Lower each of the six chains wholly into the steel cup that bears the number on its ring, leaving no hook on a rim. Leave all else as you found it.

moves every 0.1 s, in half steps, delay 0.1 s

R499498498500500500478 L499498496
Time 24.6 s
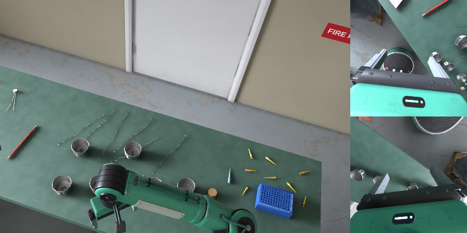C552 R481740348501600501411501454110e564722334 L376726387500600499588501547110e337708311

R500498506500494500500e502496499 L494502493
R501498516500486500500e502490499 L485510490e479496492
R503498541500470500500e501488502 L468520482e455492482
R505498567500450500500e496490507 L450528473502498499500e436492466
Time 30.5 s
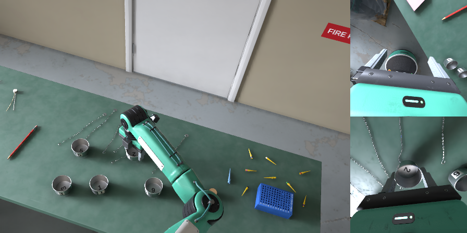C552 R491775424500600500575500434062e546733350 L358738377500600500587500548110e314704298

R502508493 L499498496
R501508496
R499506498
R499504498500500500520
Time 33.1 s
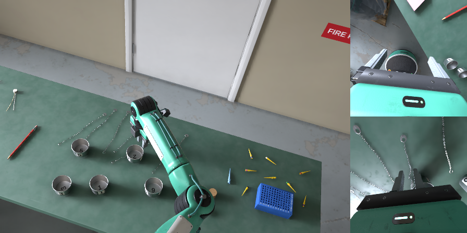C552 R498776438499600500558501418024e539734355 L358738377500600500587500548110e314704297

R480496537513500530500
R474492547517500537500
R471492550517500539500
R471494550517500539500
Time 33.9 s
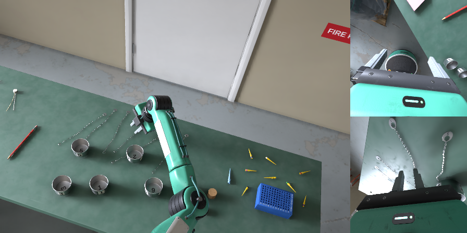C552 R489775456457588518549539422024e535739356 L358738377500600500587500548110e314704297

R498496499
hold
hold
hold
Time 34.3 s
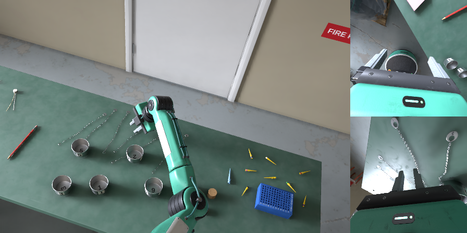C552 R489775456456588518548540422024e535739356 L358738377500600500587500548110e314704297

R508496491500498494500
R515496487497498488500
R524496483495498483500
R533498478491496478500
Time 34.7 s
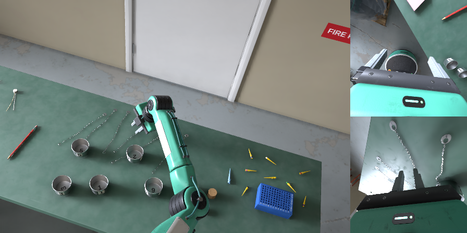C552 R492775454463591516552535422024e536738356 L358738377500600500587500548110e314704297

R537498477491496476500
R537498477491496476500
R536498475490496474500
R535498475490496474500
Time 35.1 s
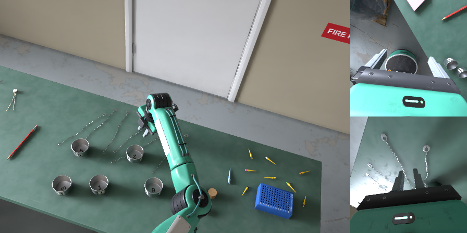C552 R500775450480598508559519422024e537735356 L358738377500600500587500548110e314704297

R535500475491496476500
R535506477491496476500
R530512481492496479500
R519512486494496487500
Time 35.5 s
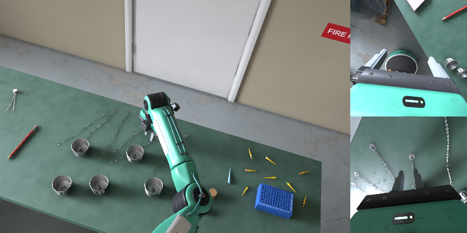C552 R507777445497600501563503423024e537733356 L358738377500600500587500548110e314704297

R510506491498498492500
hold
hold
R499498496
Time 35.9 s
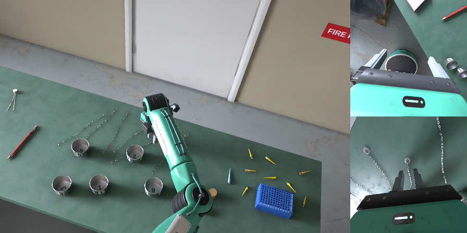C552 R508778444500600500564500423024e537733356 L358738377500600500587500548110e314704297

hold
R499502498
R499506498
R499510496
R499510496
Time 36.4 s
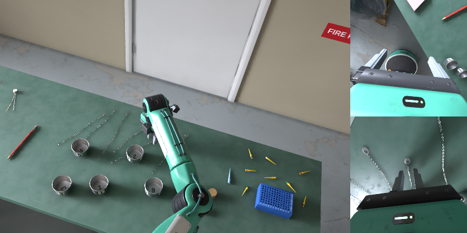C552 R508780445500600500564500423024e537734356 L358738377500600500587500548110e314704297

R499508496
R499508498
R499496498
hold
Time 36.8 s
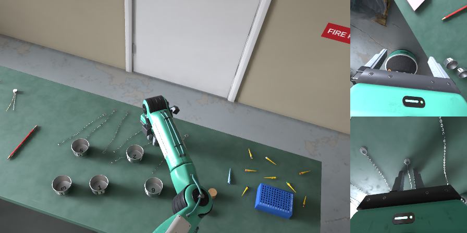C552 R508781444500600500564500423024e537734356 L358738377500600500587500548110e314704297

hold
hold
hold
hold
R499498496500500500475
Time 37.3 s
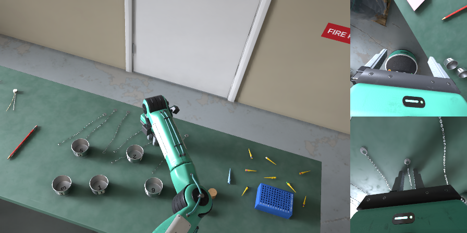C552 R508781445500600500564500423024e537734356 L358738377500600500587500548110e314704297

hold
hold
hold
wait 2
R496488495
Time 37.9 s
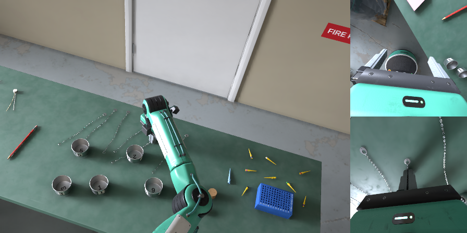C552 R508781444500600500564500423001e537734356 L358738377500600500587500548110e314704297

R488474489
R468454476
R447436461
R432420451
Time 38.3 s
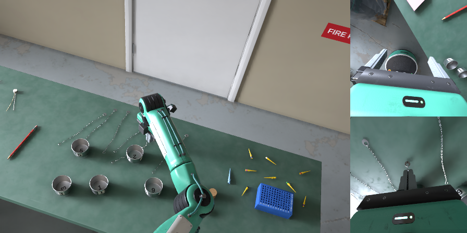C552 R502773440500600500564500423001e539733356 L358738377500600500587500548110e314704297

R427412448
R425408449501500502500
R427408448504500505500e495468512
R429406450506500507500e501452510
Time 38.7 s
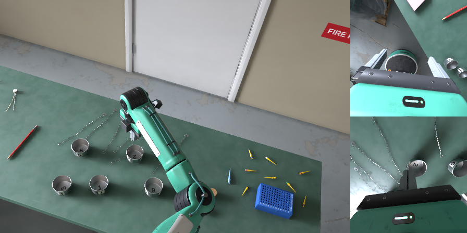C552 R487754429499600502564502423001e539728357 L358738377500600500587500548110e314704298

R434406452507500508500e497452511
R433406463505500509500e486450517
R432408474505500509500e477444521
R432410486e459442531
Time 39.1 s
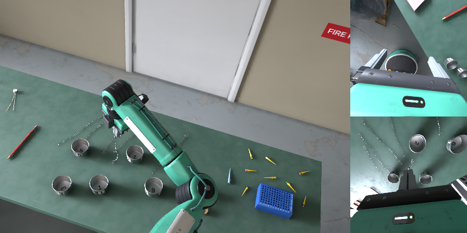C552 R473735422494600507564509423001e538717359 L358738377500600500587500548110e314704298

R431416499e449438531 Le502502501
R428436510e440438532 Le502502501
R428458519e436444531
R430480524498500501500e435464527
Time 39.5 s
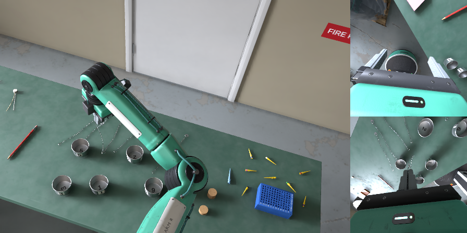C552 R458722424493600506564509423001e526704365 L358738377500600500587500548110e314704298

R433490526498500499500e431480526
R442498521
R451500516499500498500
R464498512
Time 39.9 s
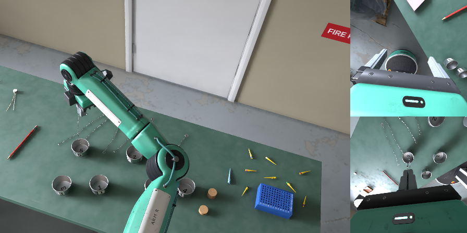C552 R445721429494600504564507423001e513701370 L358738377500600500587500548110e314703298

R475496507
R488498501
R496498499
hold
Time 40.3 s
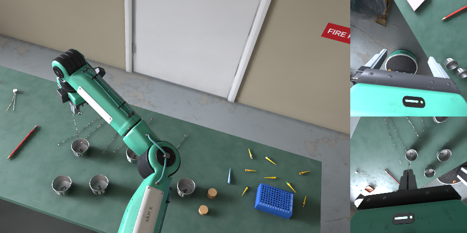C552 R442721431494600505564507423001e510701371 L358738377500600500587500548110e314703297

hold
hold
hold
R499498496499500498500
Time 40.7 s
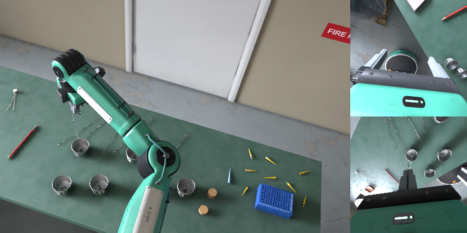C552 R442721431494600505564508423001e510701371 L358738377500600500587500548110e314703297

hold
hold
hold
hold
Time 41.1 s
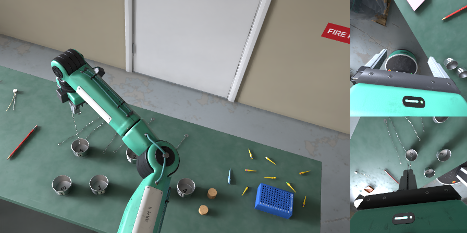C552 R442721431495600504564507423001e509701371 L358738377500600500587500548110e314703297

hold
hold
hold
hold
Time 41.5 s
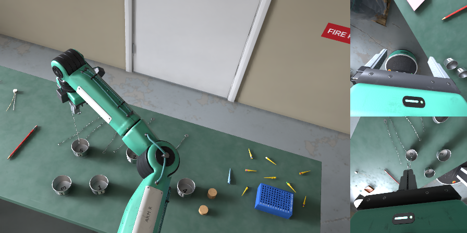C552 R442721431495600504564507423001e509701371 L358738377500600500587500548110e314703297

hold
hold
hold
hold
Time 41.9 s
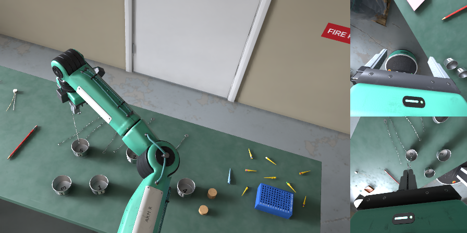C552 R442721431495600504564507423001e509701371 L358738377500600500587500548110e314703297

hold
hold
hold
hold
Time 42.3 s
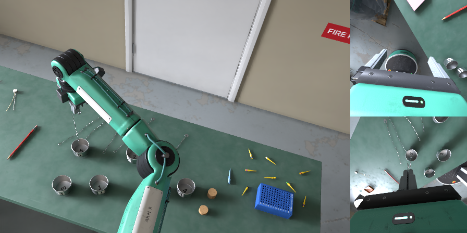C552 R442721431495600504564507423001e509701371 L358738377500600500587500548110e314703297

hold
hold
hold
hold
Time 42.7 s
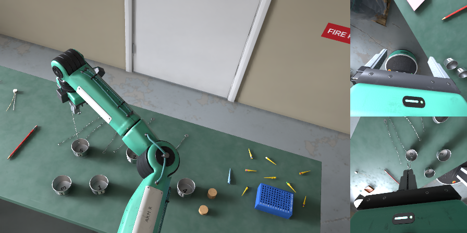C552 R442721431495600504564507423001e509701371 L358738377500600500587500548110e314703297

hold
hold
hold
hold
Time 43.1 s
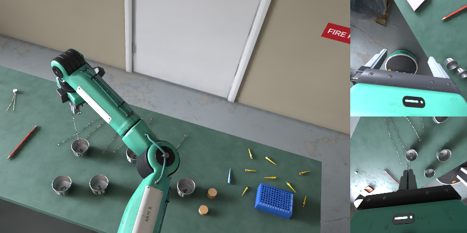C552 R442721431495600504564507423001e509701371 L358738377500600500587500548110e314703297

hold
hold
hold
hold
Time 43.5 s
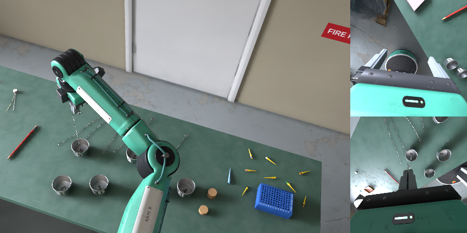C552 R442721431495600504564507423001e509701371 L358738377500600500587500548110e314703297

hold
hold
hold
hold
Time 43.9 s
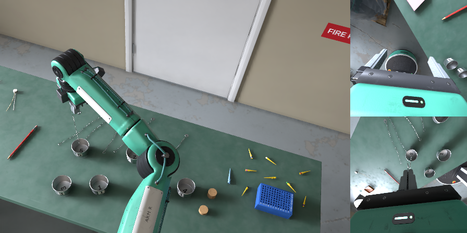C552 R442721431495600504564507423001e509701371 L358738377500600500587500548110e314703297

hold
hold
hold
hold
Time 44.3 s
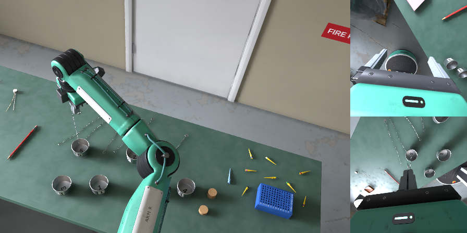C552 R442721431495600504564507423001e509701371 L358738377500600500587500548110e314703297

hold
hold
R501514496
R501536496499500498500
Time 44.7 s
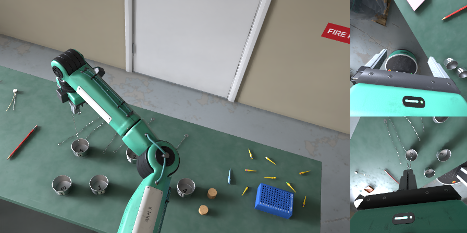C552 R442722431494600504564507423001e510701371 L358738377500600500587500548110e314703297

R501564496
R496582495498500499500
R493594492498500499500
R490594488499500498500e504540499
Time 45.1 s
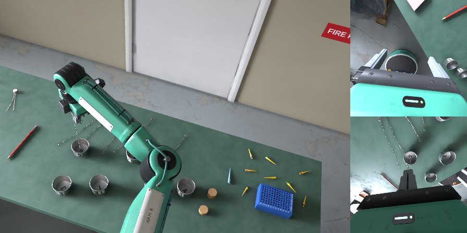C552 R441739430496600503564505423001e512709371 L358738377500600500587500548110e314703297

R487594485499500498500e500536500
R487594485499500498500e494536502
R491594490498500499500
R496588495498500499500
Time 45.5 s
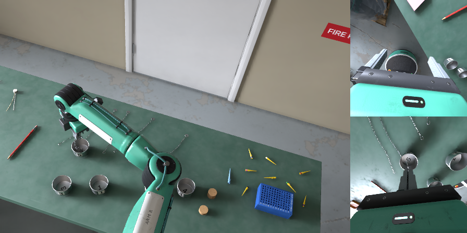C552 R439760428498600502564503423001e513717370 L358738377500600500587500548110e314703297

R501574496
R501556498499500498500
R501536498499500496500
R499520498499500496513
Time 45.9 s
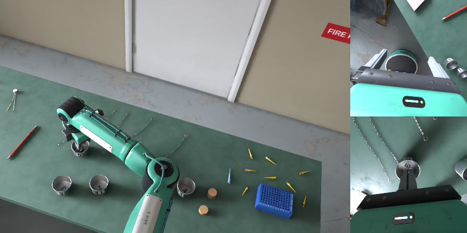C552 R439774428499600500564500423001e512723370 L358738377500600500587500548110e314703297

R499506498
R501500498
hold
hold
